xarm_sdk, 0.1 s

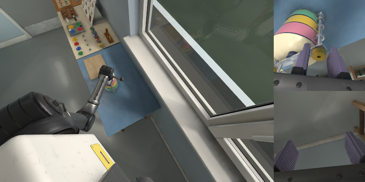R -288 -111 166, 0 0 -100, 42 91 0, 94. L 305 470 206, -7 12 -99, -87 -49 0, 36. Base. Head 46 69. Camera 199 40 1002, 25 26 -93, 72 -69 0
right.set_servo_cartesian([-287.6, -110.8, 166.0, -179.9, 0.2, 155.0])
right.set_gripper_position(850)
left.set_servo_cartesian([305.1, 470.1, 205.7, -180.0, 8.2, -60.3])
left.set_gripper_position(323)
base.move(0.0, 0.0, 0.0)
head.move(46.4, 68.8)

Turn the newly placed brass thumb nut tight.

left.set_servo_cartesian([305.0, 470.2, 206.7, -179.8, 7.7, -60.3])
left.set_gripper_position(368)
